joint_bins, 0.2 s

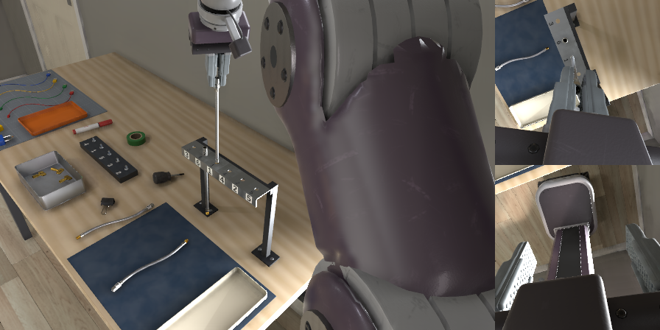R joints -14 8 21 126 0 25 14, 329 -122 384, 0 0 -100, 0 -100 0, 94. L joints -23 50 0 67 0 46 0, 603 -43 432, 27 -12 -95, -39 -92 0, 10. Torso joints 936. Camera 50 316 738, 62 -49 -61, -60 -80 4

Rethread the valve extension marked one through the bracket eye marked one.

128 128 128 128 128 128 128 255 128 133 133 129 128 116 128 0 128
